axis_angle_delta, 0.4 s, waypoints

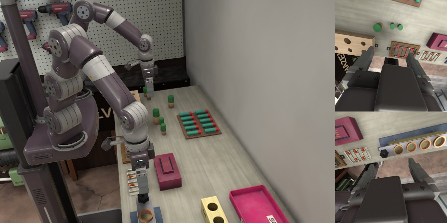R 306 -451 223, 0 0 -100, 0 -100 0, 94. L 402 99 246, 0 0 -100, 0 -100 0, 94. Base. Camera 302 -1105 843, 13 85 -52, 98 -18 -6

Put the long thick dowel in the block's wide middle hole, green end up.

right position: 0.0 0.1 0.1; rotation: -0.65 -0.76 -0.09 0.2
left position: 2.6 7.3 -12.6; rotation: 0.00 -0.14 0.99 1.0; gripper: 5.7
base: 0.0 0.0 0.0
